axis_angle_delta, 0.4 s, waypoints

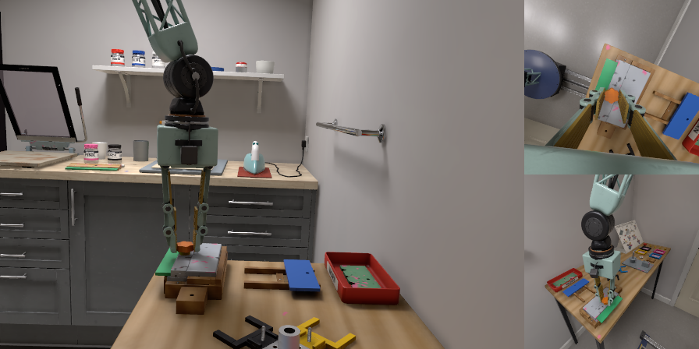R 704 300 88, 0 0 -100, 97 24 0, 35. Base. Camera 834 -568 368, 3 99 -15, 100 -3 4

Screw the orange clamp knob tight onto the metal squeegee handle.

position: 0.0 -0.1 -0.1; rotation: 0.00 -0.01 -1.00 38.3; gripper: 2.6
base: 0.1 0.0 0.0
